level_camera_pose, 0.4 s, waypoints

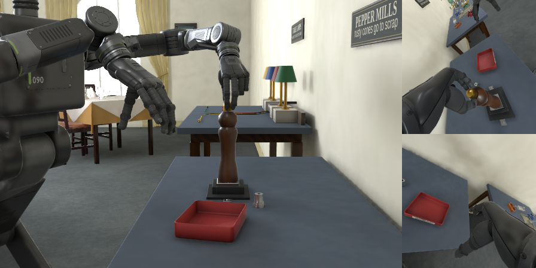R -112 111 893, 0 100 0, 89 0 -46, 96, tips 15 -12 123, 21 106 124, 4 106 125, -13 107 122, -28 104 102. L 76 96 1254, 0 100 1, -14 -1 99, 29, tips 15 -25 124, 23 -68 125, 6 -69 126, -10 -40 66, -21 -39 59. Base. Camera 355, 0 14 99, 100 1 0
R472528473500600500589500454096t500500500i500500500m500500500r500500500l500500500 L519524563500600501486499599029t500500500i500500500m500500500r500500500l500500500 B500500500

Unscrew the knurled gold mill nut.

L519524563500600500542500591015t500496500i500509500m501510500l501500499 B500501500
